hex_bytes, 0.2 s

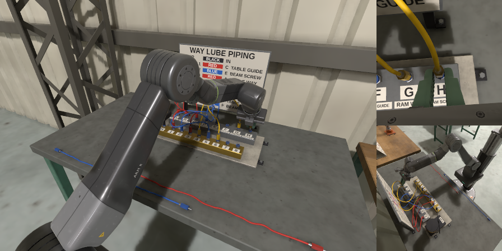R 281 471 755, 25 84 49, 90 -1 -44, 13. Base. Camera 1356, 0 53 85, 100 0 0

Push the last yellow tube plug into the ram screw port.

7E0801833800800800FF0800800800
